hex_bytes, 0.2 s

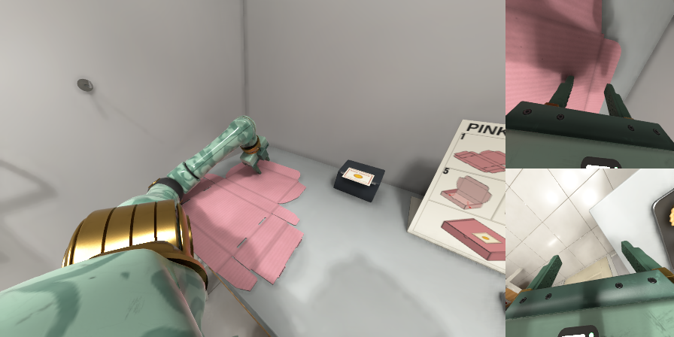R 537 276 -277, 0 100 0, -43 0 90, 110. L 40 335 597, 34 83 44, 52 -55 65, 56. Base. Head 65 31. Camera 369, 0 51 86, 100 0 0

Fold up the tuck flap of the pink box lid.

80080080080080080000080D8157C88098158057FF800800800800800
